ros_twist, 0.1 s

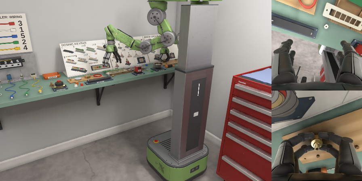R 546 -249 863, 0 0 -100, -31 -95 0, 8, tips 18 -13 130, 18 11 131, -18 12 131, -18 -12 131. L 356 428 988, -1 0 -100, 29 -96 0, 126, tips 18 74 147, 18 -74 147, -18 -74 147, -18 74 147. Base. Camera -1140 1091 1407, 80 -47 -38, -51 -86 -1

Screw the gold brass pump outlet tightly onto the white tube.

right_twist: {linear: {x: 0.000, y: 0.000, z: 0.000}, angular: {x: 0.00, y: 0.00, z: 0.00}}
right_gripper: {position: 0.007}
right_thumb: {thumb_x: 0.000, thumb_y: 0.000, thumb_z: 0.000}
right_index: {index_x: 0.000, index_y: -0.012, index_z: -0.015}
right_middle: {middle_x: 0.000, middle_y: -0.008, middle_z: -0.016}
right_ring: {ring_x: 0.000, ring_y: 0.003, ring_z: -0.011}
left_twist: {linear: {x: 0.000, y: 0.000, z: 0.000}, angular: {x: 0.00, y: 0.00, z: 0.00}}
left_gripper: {position: 0.126}
left_thumb: {thumb_x: 0.000, thumb_y: 0.000, thumb_z: 0.000}
left_index: {index_x: 0.000, index_y: 0.000, index_z: 0.000}
left_middle: {middle_x: 0.000, middle_y: 0.000, middle_z: 0.000}
left_ring: {ring_x: 0.000, ring_y: 0.000, ring_z: 0.000}
cmd_vel: {linear: {x: 0.000, y: 0.000}, angular: {z: 0.00}}
